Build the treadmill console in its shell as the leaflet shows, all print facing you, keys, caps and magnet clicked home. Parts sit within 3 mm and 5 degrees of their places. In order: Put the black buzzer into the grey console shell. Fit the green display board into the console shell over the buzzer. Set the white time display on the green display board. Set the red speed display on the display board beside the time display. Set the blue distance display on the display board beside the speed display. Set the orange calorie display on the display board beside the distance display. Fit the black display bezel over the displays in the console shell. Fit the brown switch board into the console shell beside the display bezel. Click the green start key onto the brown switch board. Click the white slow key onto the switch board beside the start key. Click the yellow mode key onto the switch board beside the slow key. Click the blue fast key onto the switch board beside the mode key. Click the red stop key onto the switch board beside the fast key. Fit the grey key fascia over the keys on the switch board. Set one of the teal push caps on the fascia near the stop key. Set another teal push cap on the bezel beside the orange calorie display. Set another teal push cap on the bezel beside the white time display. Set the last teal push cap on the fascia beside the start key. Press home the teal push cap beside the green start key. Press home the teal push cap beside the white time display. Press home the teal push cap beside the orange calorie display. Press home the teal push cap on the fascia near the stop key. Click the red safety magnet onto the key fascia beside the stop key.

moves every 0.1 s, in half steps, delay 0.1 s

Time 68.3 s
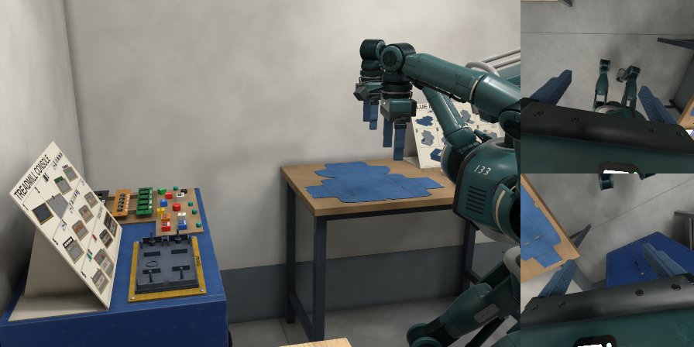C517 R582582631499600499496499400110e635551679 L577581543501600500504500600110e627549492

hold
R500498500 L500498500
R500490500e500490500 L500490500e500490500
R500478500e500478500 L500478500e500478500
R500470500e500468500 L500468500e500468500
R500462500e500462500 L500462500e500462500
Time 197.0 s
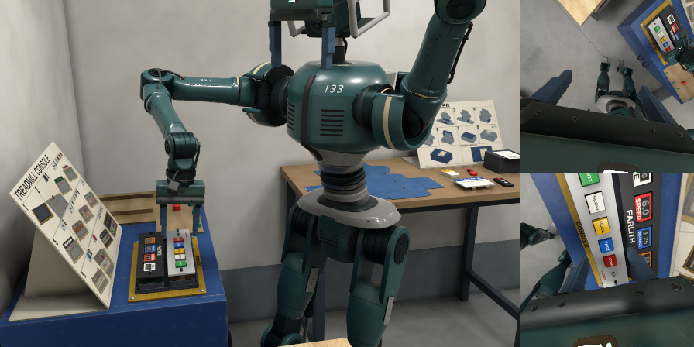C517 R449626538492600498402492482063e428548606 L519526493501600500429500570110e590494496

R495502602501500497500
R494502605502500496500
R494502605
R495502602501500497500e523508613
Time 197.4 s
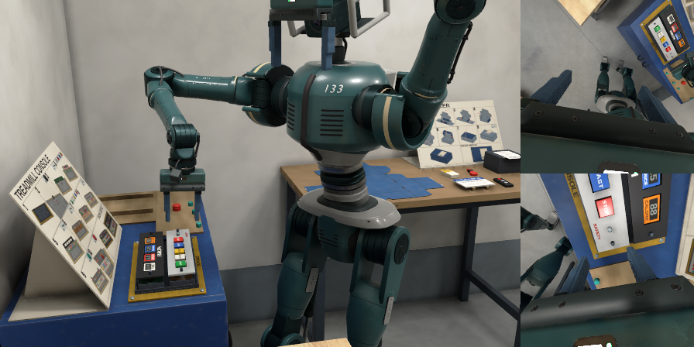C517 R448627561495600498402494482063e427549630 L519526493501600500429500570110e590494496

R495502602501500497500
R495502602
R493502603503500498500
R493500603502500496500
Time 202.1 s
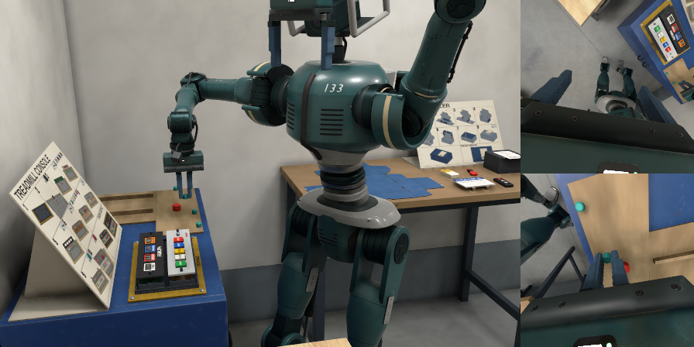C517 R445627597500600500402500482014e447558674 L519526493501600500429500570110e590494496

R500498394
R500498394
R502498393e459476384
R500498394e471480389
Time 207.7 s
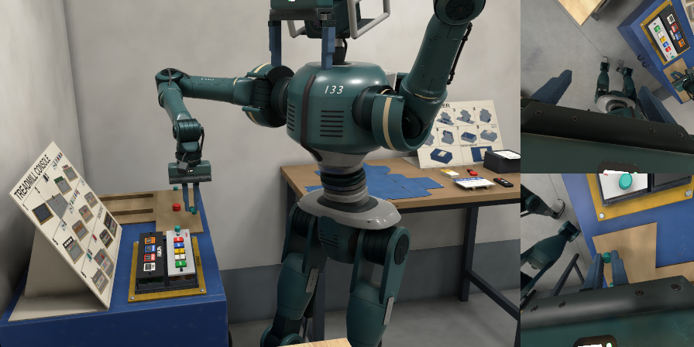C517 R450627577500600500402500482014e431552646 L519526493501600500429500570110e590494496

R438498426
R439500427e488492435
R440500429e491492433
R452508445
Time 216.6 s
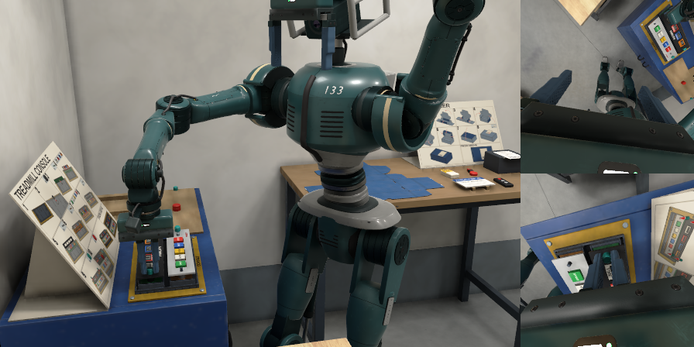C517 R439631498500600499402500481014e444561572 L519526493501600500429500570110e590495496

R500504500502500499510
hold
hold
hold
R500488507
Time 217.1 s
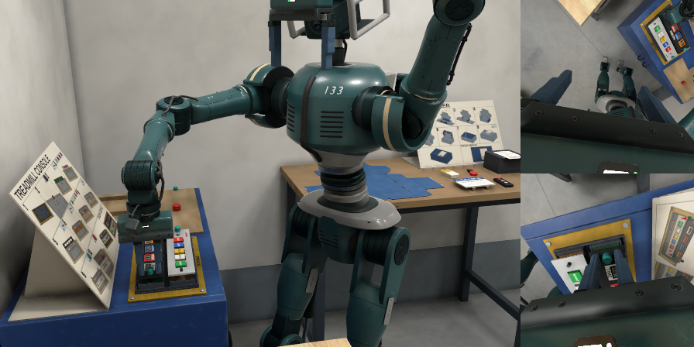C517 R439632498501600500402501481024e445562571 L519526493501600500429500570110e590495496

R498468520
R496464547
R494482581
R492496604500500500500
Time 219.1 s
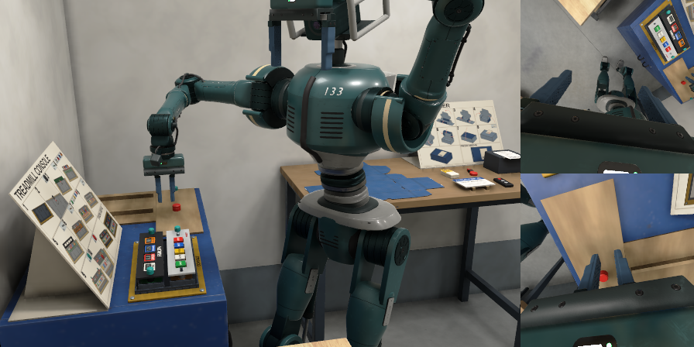C517 R431627598500600498402500481024e445559672 L519526493501600500429500570110e590495497

R492500609
R494502607
R494502607e591514547
R494500607e591516540
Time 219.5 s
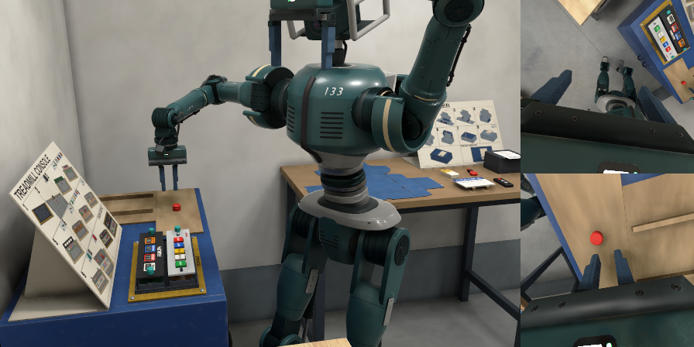C517 R430628622500600498402500481024e465563689 L519526493501600500429500570110e590495497

R492500609502500499500e583510531
R494500607e572504521
R495500609e566502516
R495510590e549500510
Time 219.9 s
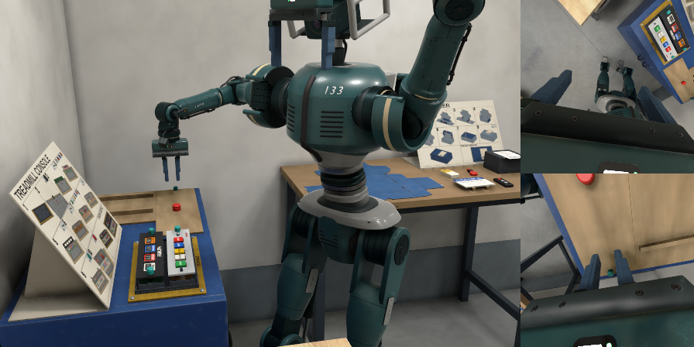C517 R428628646501600498402500481024e484565696 L519526493501600500429500570110e590495496

R497524563e525502503
R497526537e513502502
Re506502501
hold
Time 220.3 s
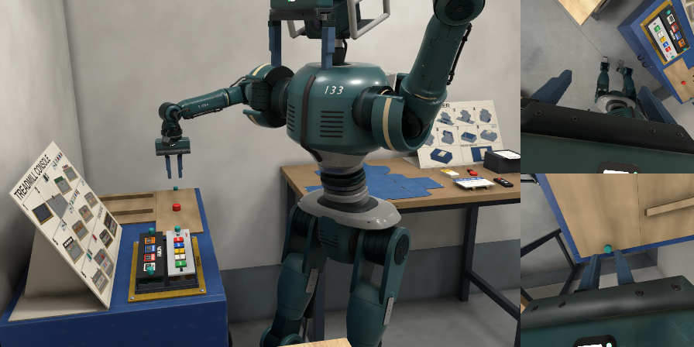C517 R427632661500600498402500481024e492565698 L519526493501600500429500570110e590495496

R499500498
R500500500
R500512500
R500530500
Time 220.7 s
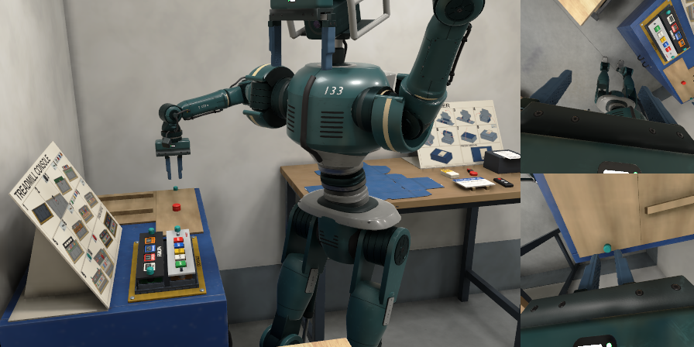C517 R427632661500600498402500481024e492566698 L519526493501600500429500570110e590495496

R500542500
R500542500e491510496
R500530500
R499514498
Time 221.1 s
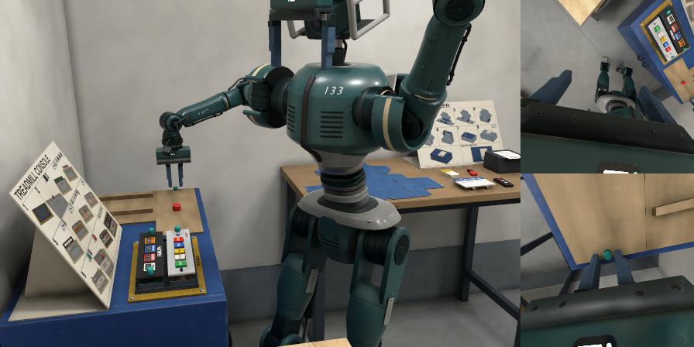C517 R427640661501600498402500481024e491566698 L519526493501600500429500570110e590495496

hold
hold
hold
R500500500500500500476
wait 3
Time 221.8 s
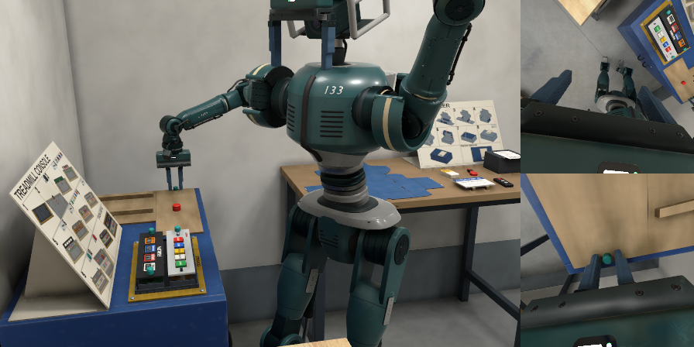C517 R426642661500600498402500481024e490567697 L519526493501600500429500570110e590495496

hold
hold
hold
hold
R500486500
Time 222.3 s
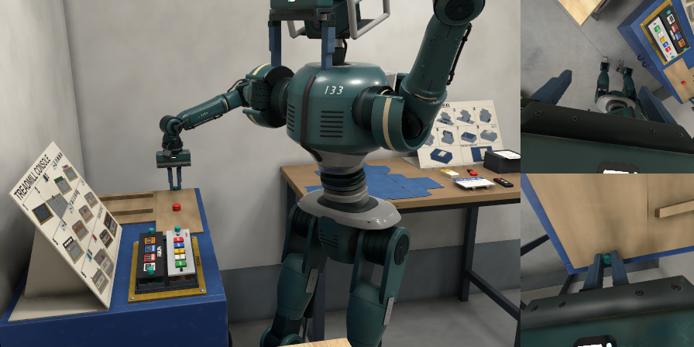C517 R426642661500600498402500481014e490567697 L519526493501600500429500570110e590495496

R500462500
R501442490e506494501
R505432474e500496500
R508444445e485496498
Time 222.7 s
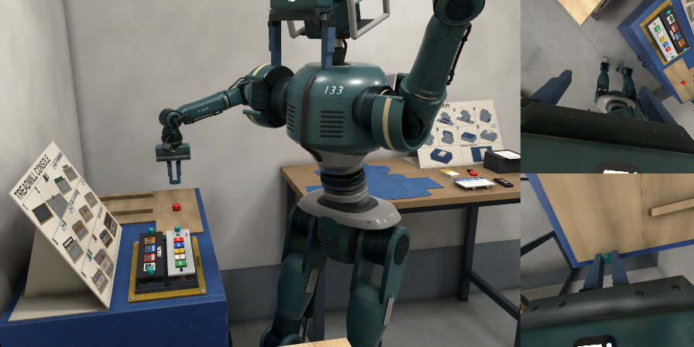C517 R427634660500600498402500481014e491566698 L519526493501600500429500570110e590495496

R512474417e464496494
R515494399e442498486
R517500395e436500483
R517500395e426498475
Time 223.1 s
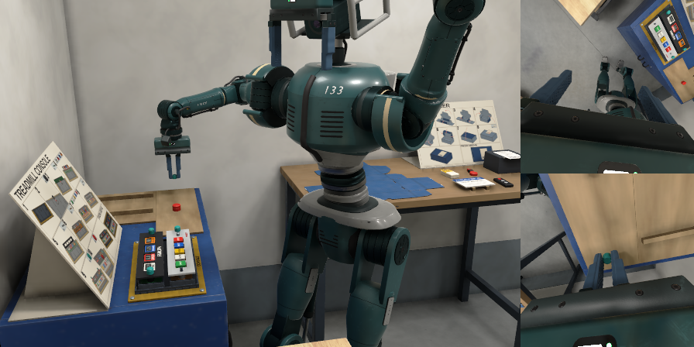C517 R430627644500600499402500481014e484565696 L519526493501600500429500570110e590495496

R517500395e420494470
R516500393e412490460
R516500393498500501500
R517500395
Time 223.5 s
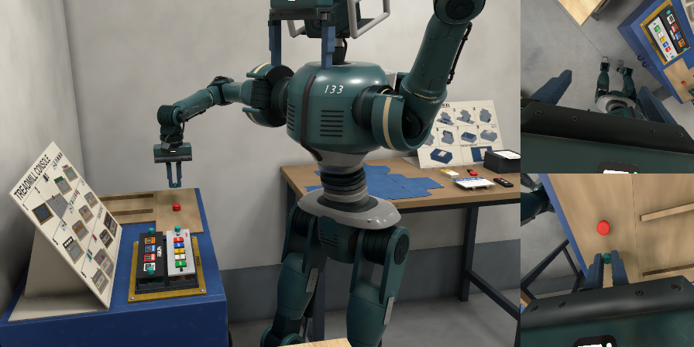C517 R434626621500600499402500481014e466563689 L519526493501600500429500570110e590494496

R518500397
R518500397
R517500395
R517500395
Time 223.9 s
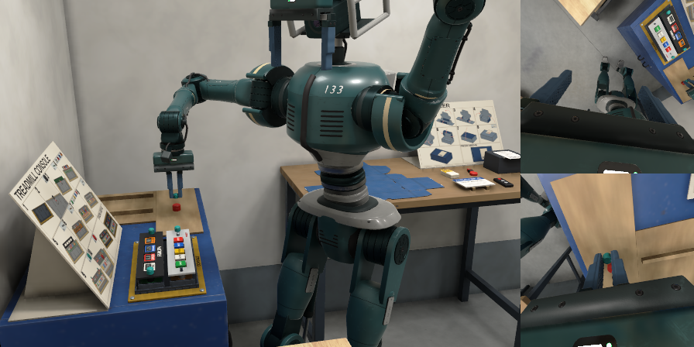C517 R438626598500600499402500481014e445558672 L519526493501600500429500570110e590494496

R517500395
R519498394
R517498395497500499500
R517500395e472486390
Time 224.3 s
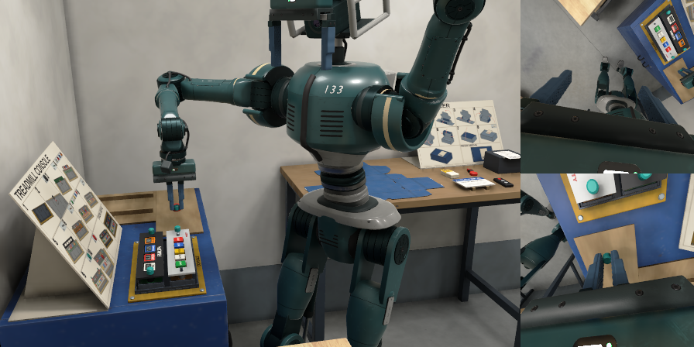C517 R442626574500600500402500481014e431555647 L519526493501600500429500570110e590494496

R518500397
R518498397
R518498397
R518500397
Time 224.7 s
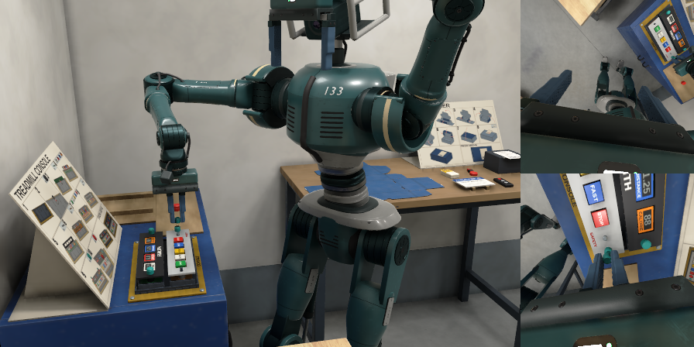C517 R446626551500600499402500482014e427553622 L519526493501600500429500570110e590495497

R517500395
R517500398
R517500398
R517500395
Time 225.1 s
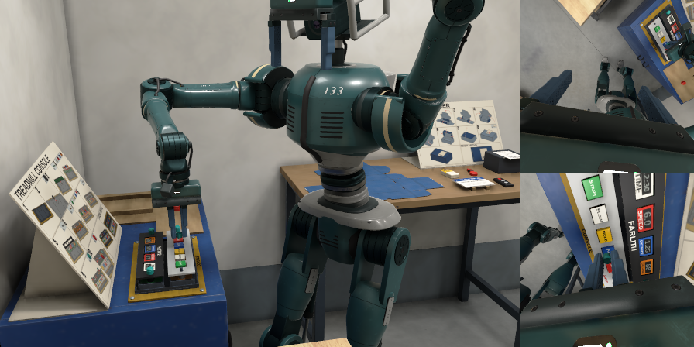C517 R451626528500600499402500482014e430554599 L519526493501600500429500570110e590495497

R517500395500500500500e546504403
R513504412
R509512435
R506514461
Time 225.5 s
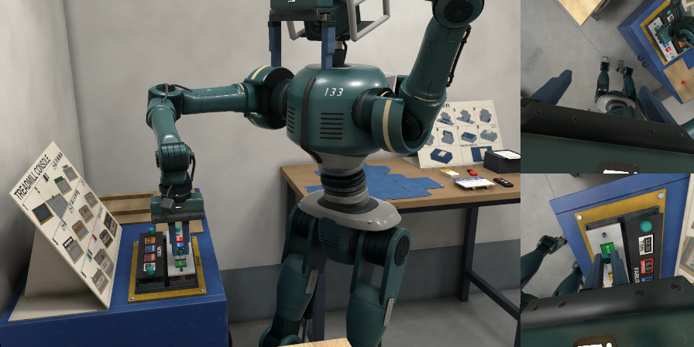C517 R455626506501600500402501482014e439556579 L519526493501600500429500570110e590496497

R500508486
hold
hold
hold
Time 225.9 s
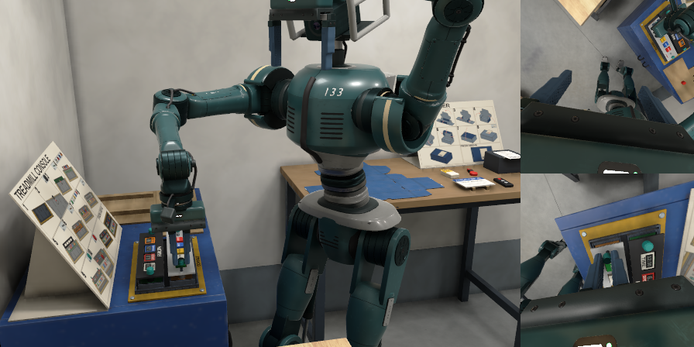C517 R456628501500600499402500482014e443558574 L519526493501600500429500570110e590495497

hold
R500508500 Le504488495
R499516498
R499520498
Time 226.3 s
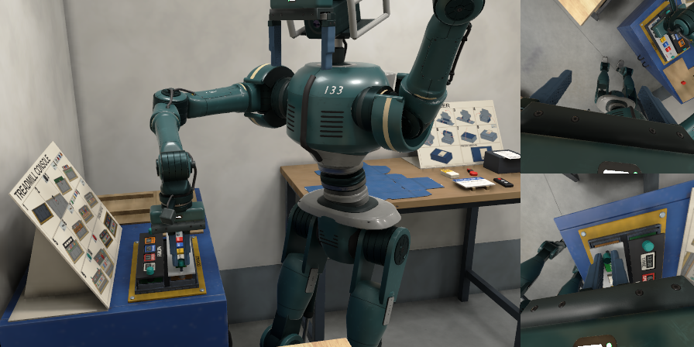C517 R456629501500600499402500482014e443557574 L519526493501600500429500570110e590495496

R500518500
R500508500
hold
hold
hold
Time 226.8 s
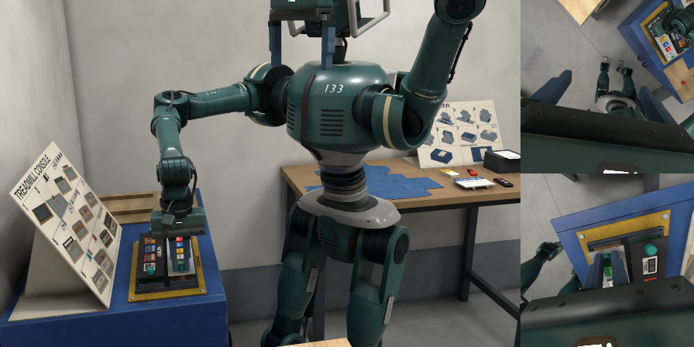C517 R455632501500600499402500482014e443559573 L519526493501600500429500570110e590494496

R500502500500500500510
R500502500500500500508
hold
hold
R500490500
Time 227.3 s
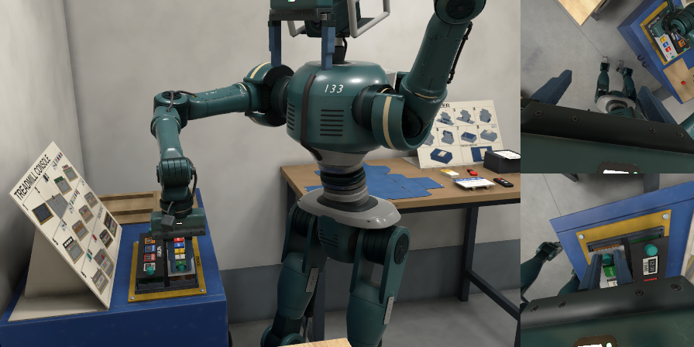C517 R455632501500600499402500482022e443559574 L519526493501600500429500570110e590494496

R500474500
R500472500
R501486502
hold
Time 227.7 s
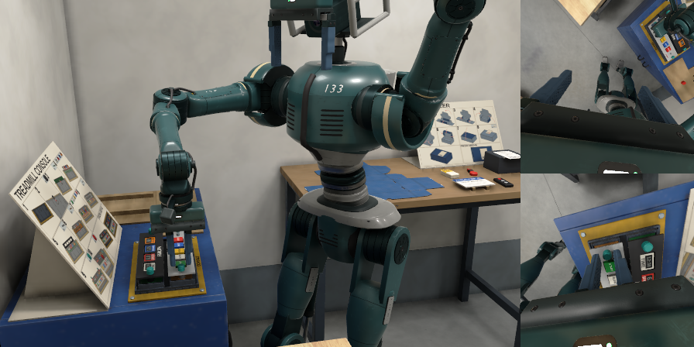C517 R455628501500600499402500482022e443557574 L519526493501600500429500570110e590494496

hold
R498500501500500500478
hold
R500500500
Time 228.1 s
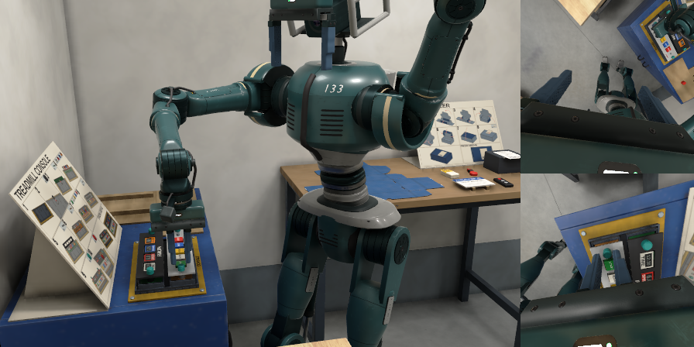C517 R455628501500600499402500482015e443557574 L519526493501600500429500570110e590494496

hold
hold
hold
R500502500
R500512500
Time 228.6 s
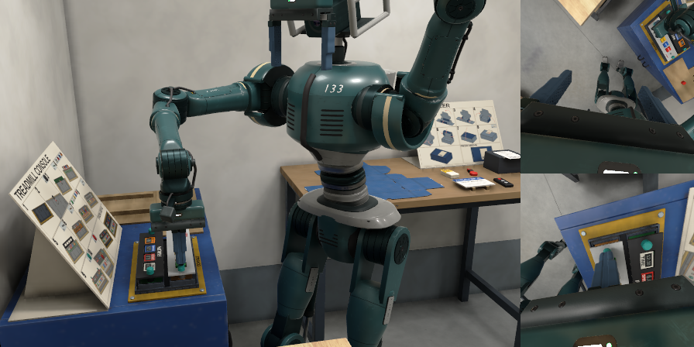C517 R455628501500600499402500482000e443557574 L519526493501600500429500570110e590494496

R500522500
R500524500
R500530500
hold
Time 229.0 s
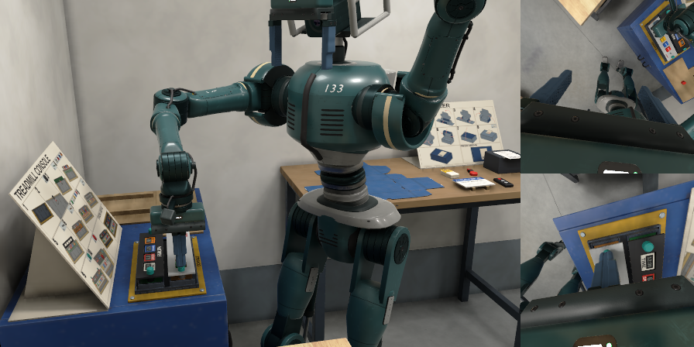C517 R455629501500600498402500482000e443558574 L519526493500600500429500570110e590494496

R501526502
R500508500
R494490499
R468482494502500499500
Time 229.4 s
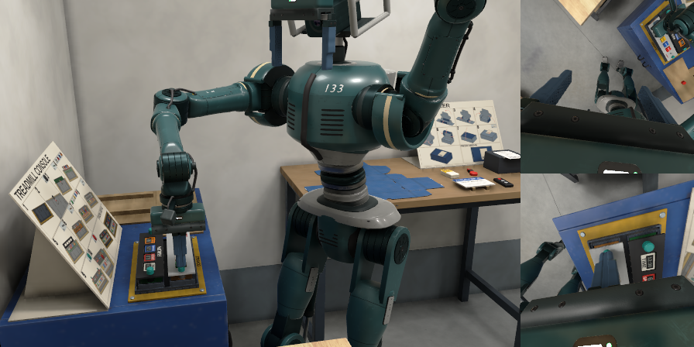C517 R455629501500600499402500482000e443558574 L519526493501600500429500570110e590494496

R440486490
R429500488
R433510487
R459516490
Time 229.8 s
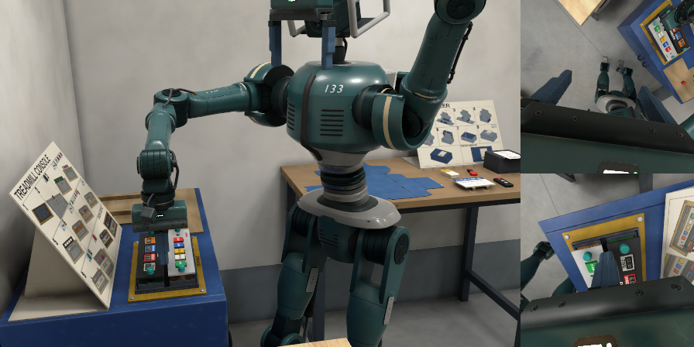C517 R445627499500600500402500482000e443558573 L519526493501600500429500570110e590494496

R486520497
R500522500
R500530500
hold
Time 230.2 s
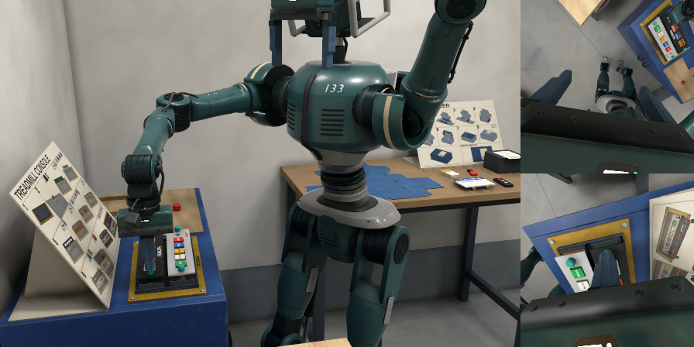C517 R439629498500600499402500481000e445560572 L519526493500600500429500570110e590494496

R500530500
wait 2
R498508501
R497490507
R492484540
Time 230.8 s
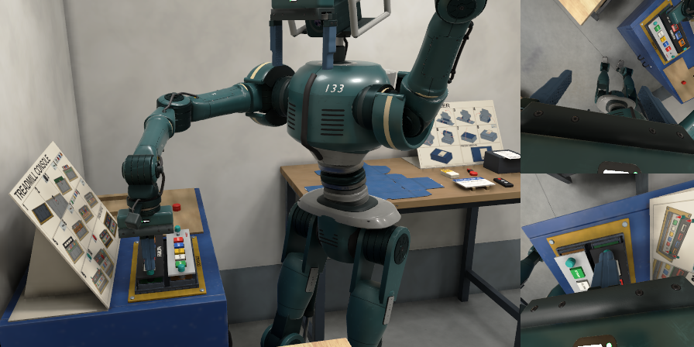C517 R439629498500600499402500481000e445560572 L519526493500600500429500570110e590494496

R487484578
R482492596
R482498596
R484500595
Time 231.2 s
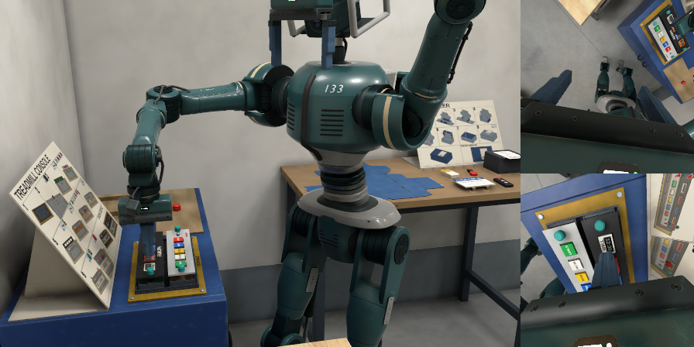C517 R436627512500600499402500481000e435556586 L519526493501600500429500570110e590494496

R484500595
R483502598e478486594
R483504598
R484506595
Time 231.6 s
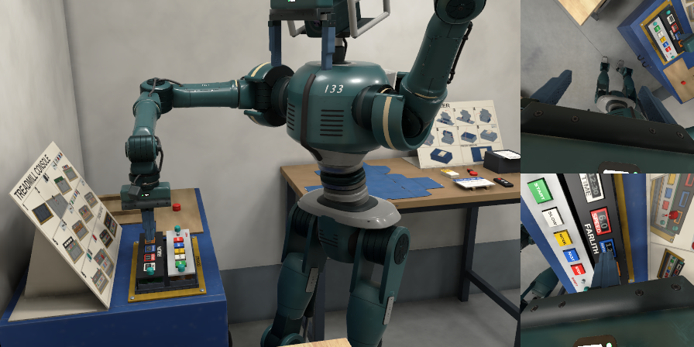C517 R432627534500600499402500482000e428554607 L519526493501600500429500570110e590494496

R484508588
R490514556
R496520517
R500524500
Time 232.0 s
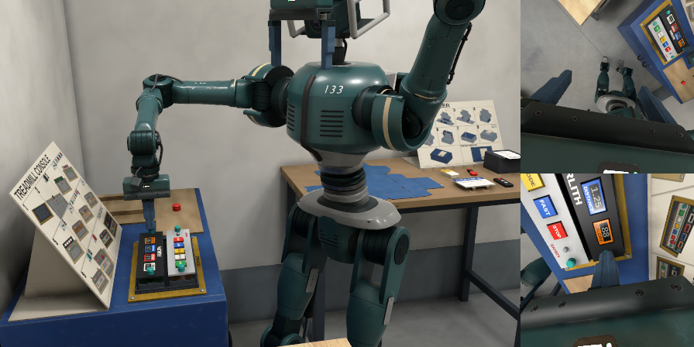C517 R429629551500600499402500482000e426554624 L519526493501600500429500570110e590494496

R502528499
R502530499
R502526499
R502508499
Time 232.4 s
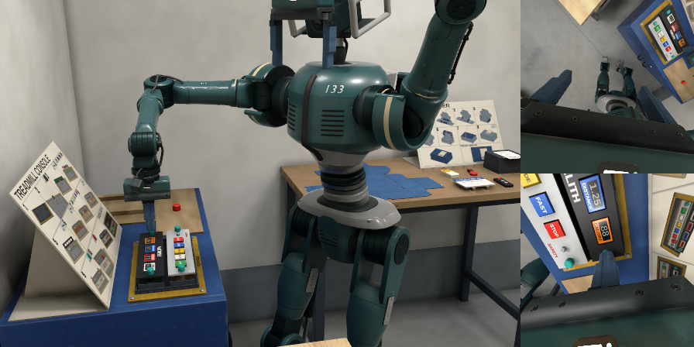C517 R429630551500600499402500482000e426554624 L519526493500600500429500570110e590494496

R507490500
R533482503
R560484510
R572498514e500490504
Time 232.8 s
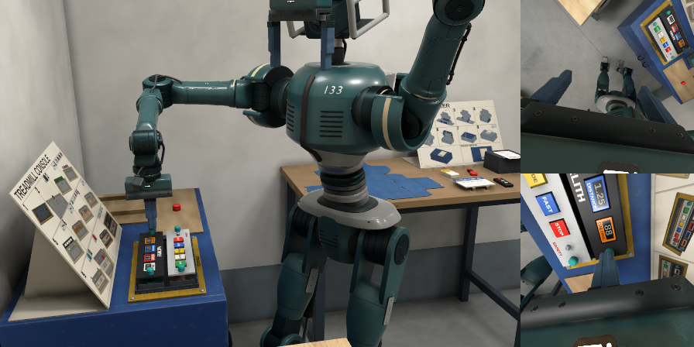C517 R432628552501600500402501482000e426554624 L519526493501600500429500570110e590495496

R568508512
R541516505
R514522503
R501524502
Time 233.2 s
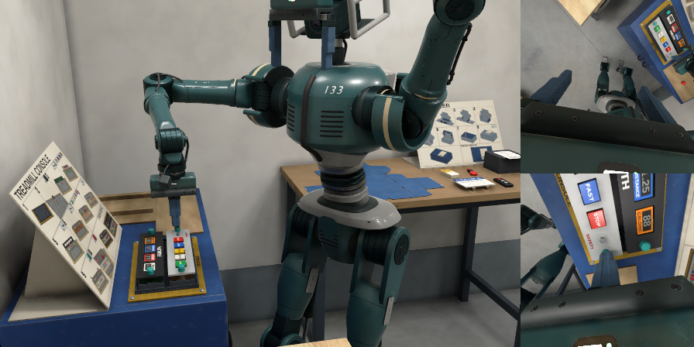C517 R445629554500600500402500482000e427553624 L519526493501600500429500570110e590495496

R501528502
R501530502
R500526500
R498508501
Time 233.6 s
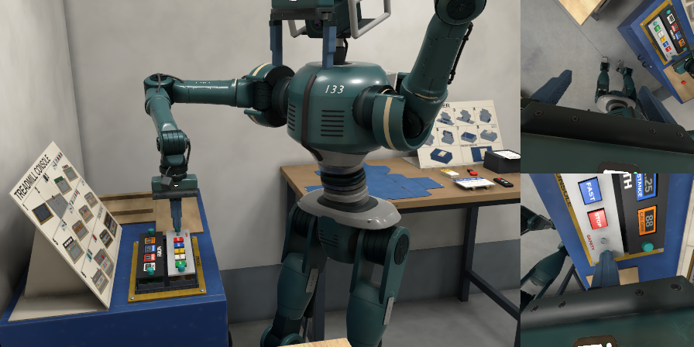C517 R445630554500600499402499482000e426554624 L519526493500600500429500570110e590494496

R498492501
R500488500
R500490500
hold
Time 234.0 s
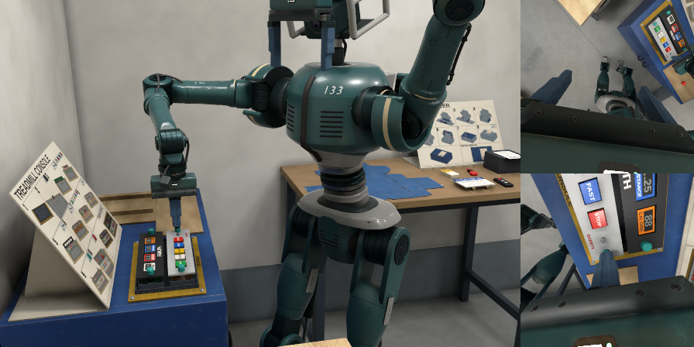C517 R445628554501600500402501482000e427553624 L519526493501600500429500570110e590495496

hold
R496494524500500500534
R490488553
R485492582
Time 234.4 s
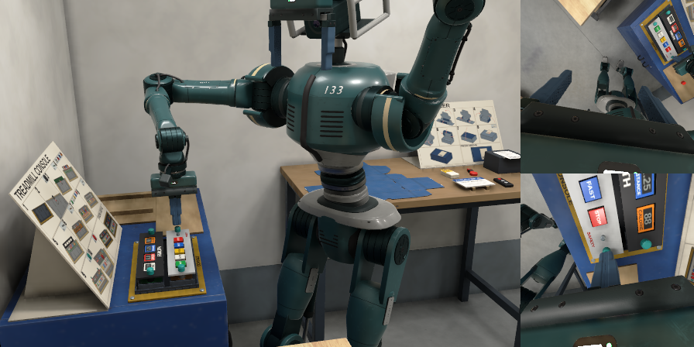C517 R445628556501600500402501482003e427553627 L519526493501600500429500570110e590494496

R483500602
R483502609e537506616
R482502612
R482502612
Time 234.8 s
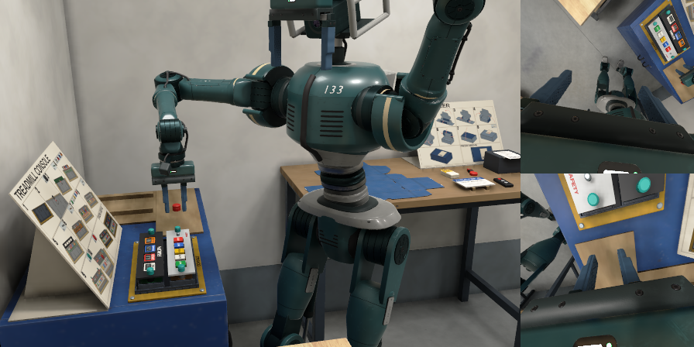C517 R441627577501600500402501482034e432554650 L519526493501600500429500570110e590494496

R482504612
R480502611
R482504608
R487518586e574522562
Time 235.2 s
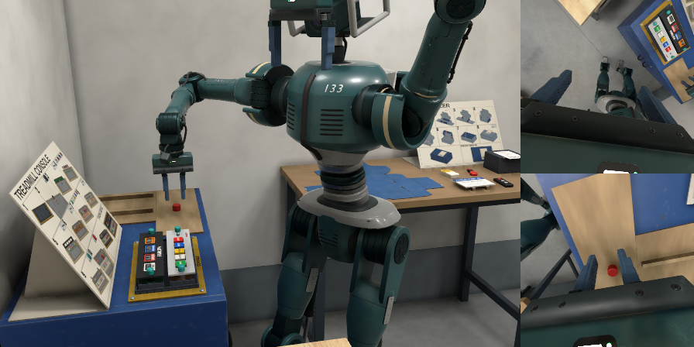C517 R437627602501600499402501481034e448558675 L519526493501600500429500570110e590494496

R493528556e545512535
R494520525e518502514
R497506507e505502504
R500500500e500502500
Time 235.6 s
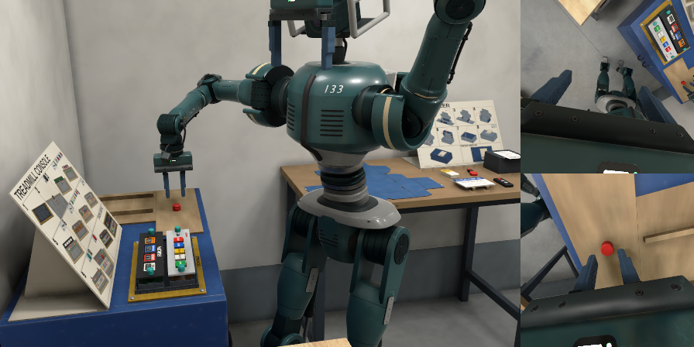C517 R435631615501600499402501481034e459561685 L519526493501600500429500570110e590494496

hold
R500504500
R502520499
R503538501
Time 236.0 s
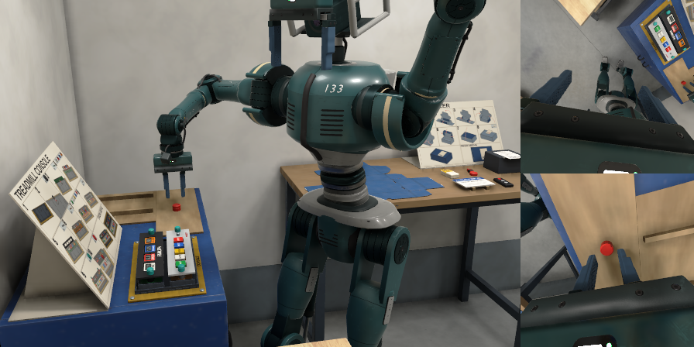C517 R435632615501600499402501481034e459561685 L519526493501600500429500570110e590494496

R501542502
R500538500
R502522499
hold
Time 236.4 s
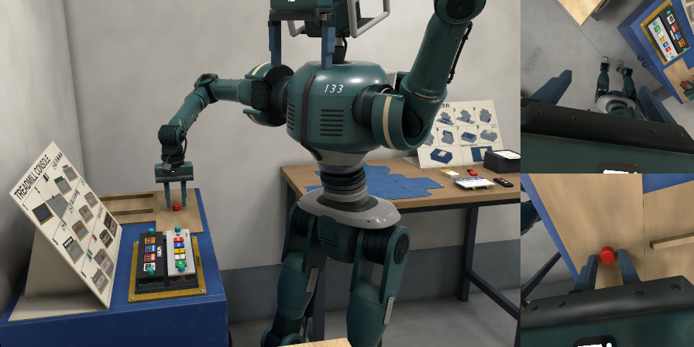C517 R435640615501600500402501482034e457560683 L519526493501600500429500570110e590494496

R500500500
hold
R500500500500500500466
hold
R500500500
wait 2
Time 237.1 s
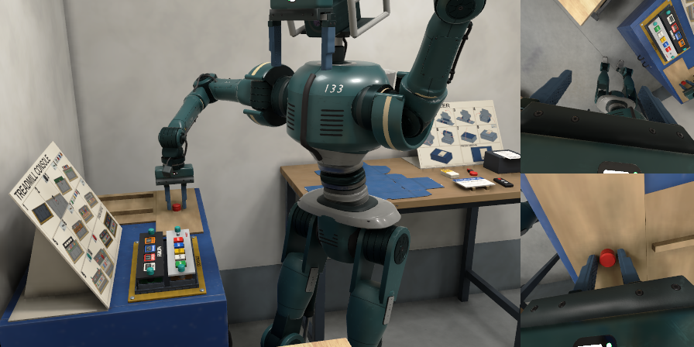C517 R435641615501600499402501482034e456560683 L519526493501600500429500570110e590494496

hold
hold
hold
R500496500
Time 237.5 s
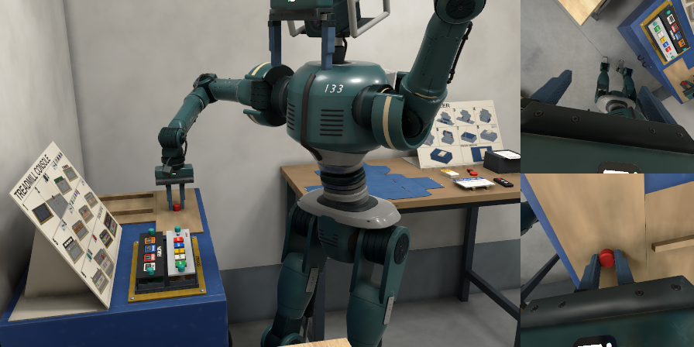C517 R435641615501600499402501482024e456560683 L519526493501600500429500570110e590494496

R500476500
R501452497
R502438480
R507438458
